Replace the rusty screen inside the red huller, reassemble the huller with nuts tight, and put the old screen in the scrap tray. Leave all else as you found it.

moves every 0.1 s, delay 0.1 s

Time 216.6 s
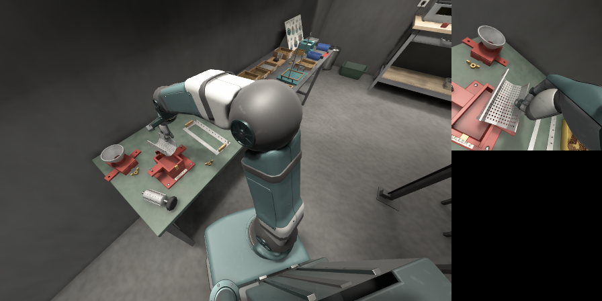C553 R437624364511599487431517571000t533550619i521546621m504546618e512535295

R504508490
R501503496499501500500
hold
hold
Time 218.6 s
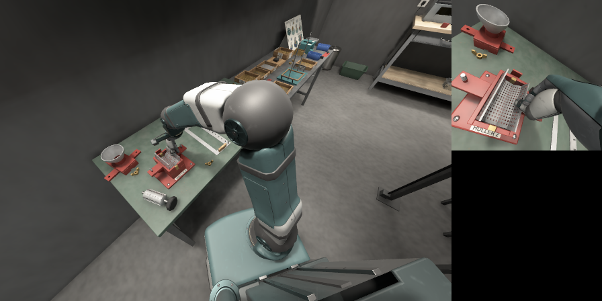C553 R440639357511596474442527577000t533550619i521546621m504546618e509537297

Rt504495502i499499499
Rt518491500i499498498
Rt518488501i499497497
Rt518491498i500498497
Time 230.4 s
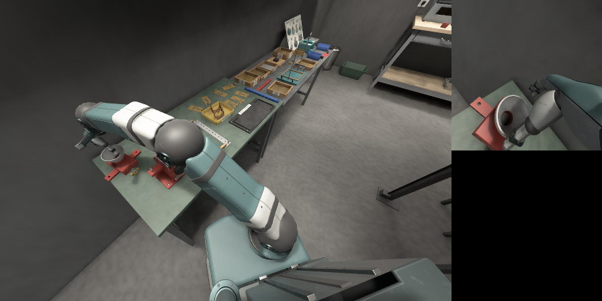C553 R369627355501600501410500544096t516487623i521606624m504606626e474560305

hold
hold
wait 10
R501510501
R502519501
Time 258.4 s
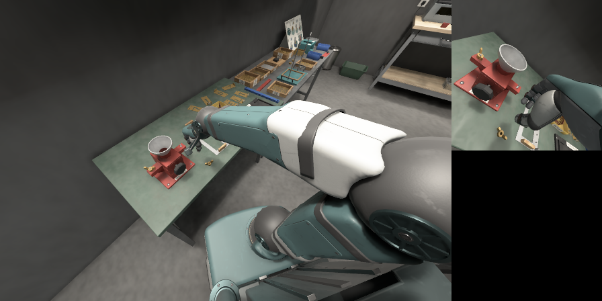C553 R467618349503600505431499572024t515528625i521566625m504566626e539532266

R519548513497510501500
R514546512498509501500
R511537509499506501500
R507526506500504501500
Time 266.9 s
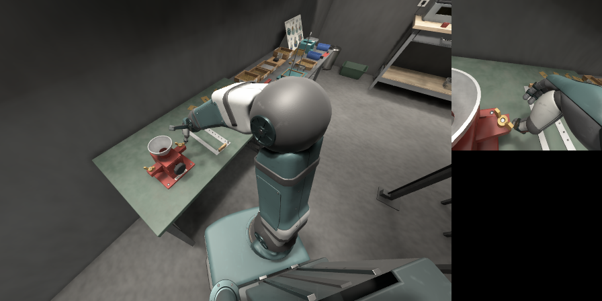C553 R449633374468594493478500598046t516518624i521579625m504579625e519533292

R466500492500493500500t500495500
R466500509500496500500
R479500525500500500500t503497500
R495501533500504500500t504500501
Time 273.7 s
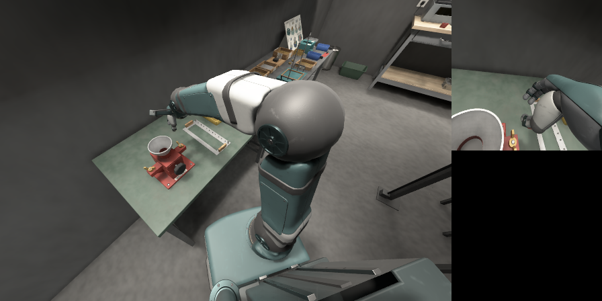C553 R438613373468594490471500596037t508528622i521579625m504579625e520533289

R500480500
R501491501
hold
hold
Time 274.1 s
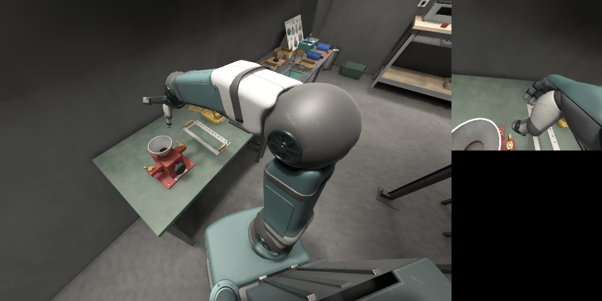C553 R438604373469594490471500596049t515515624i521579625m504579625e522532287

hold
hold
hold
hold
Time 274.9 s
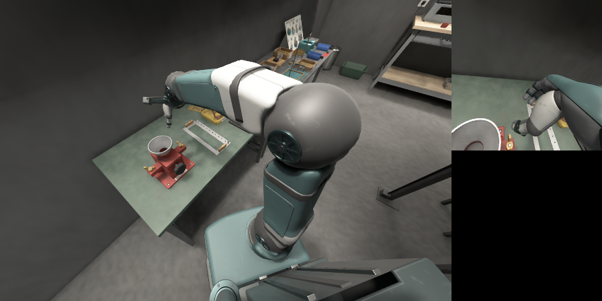C553 R438604373469594490471500596050t515515624i521579625m504579625e522532287

done
